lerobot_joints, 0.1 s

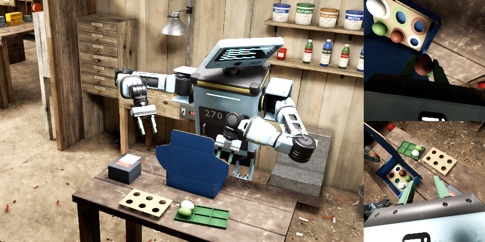R joints 112 82 -89 131 -84 49 -1, 425 -249 252, 46 54 -70, 77 -64 0, 48. L joints 88 34 -77 135 -117 99 -76, 364 95 145, 31 -9 -95, -15 98 -14, 41. Torso joints 481. Base. Camera 1866 527 1032, -84 -36 -40, -41 91 4
{"right_j1.pos": 112.2, "right_j2.pos": 81.8, "right_j3.pos": -88.9, "right_j4.pos": 131.4, "right_j5.pos": -84.4, "right_j6.pos": 49.5, "right_j7.pos": -0.6, "right_grip.pos": 44, "left_j1.pos": 88.5, "left_j2.pos": 34.5, "left_j3.pos": -76.6, "left_j4.pos": 135.1, "left_j5.pos": -116.9, "left_j6.pos": 99.1, "left_j7.pos": -75.7, "left_grip.pos": 37, "t1.pos": 480.6, "forward.pos": 0.0, "left.pos": 0.0, "turn_left.pos": 0.0}

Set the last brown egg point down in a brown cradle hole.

{"right_j1.pos": 112.1, "right_j2.pos": 81.7, "right_j3.pos": -89.1, "right_j4.pos": 131.4, "right_j5.pos": -84.6, "right_j6.pos": 49.4, "right_j7.pos": -0.5, "right_grip.pos": 44, "left_j1.pos": 92.2, "left_j2.pos": 22.1, "left_j3.pos": -89.5, "left_j4.pos": 135.9, "left_j5.pos": -128.3, "left_j6.pos": 104.2, "left_j7.pos": -69.3, "left_grip.pos": 35, "t1.pos": 481.1, "forward.pos": -0.1, "left.pos": -0.1, "turn_left.pos": 0.0}
